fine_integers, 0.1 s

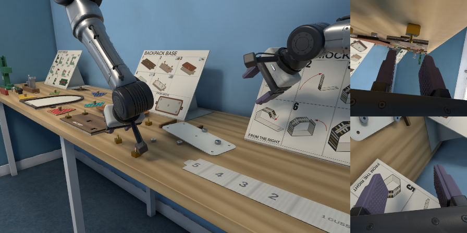R 155 55 173, 56 53 -64, 47 44 76, 70. L 97 435 62, 61 55 -58, -67 74 0, 36. Base. Camera -513 127 275, 94 21 -27, 22 -98 -1
15540,5542,17346,10226,23705,11026,6979,9716,43543,6160,-8028,20632,4124,3616,0,0,0

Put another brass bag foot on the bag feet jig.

15540,5551,17359,10223,23704,11024,6979,10539,44250,3871,-8137,20726,4190,3616,1,4,0
